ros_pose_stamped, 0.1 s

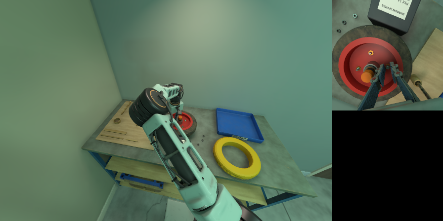R 569 202 987, 1 0 -100, -68 74 -1, 19. Base. Camera 3 151 1593, 74 14 -65, 19 -98 0
pose: {position: {x: 0.5692, y: 0.2024, z: 0.9874}, orientation: {x: -0.362, y: 0.932, z: -0.002, w: 0.003}}
gripper: {position: 0.0190}
base: {forward: 0.0000, left: 0.0000, turn_left: 0.000}

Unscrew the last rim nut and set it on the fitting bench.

pose: {position: {x: 0.5691, y: 0.2027, z: 0.9874}, orientation: {x: -0.364, y: 0.932, z: -0.002, w: 0.003}}
gripper: {position: 0.0140}
base: {forward: -0.0002, left: 0.0000, turn_left: 0.000}
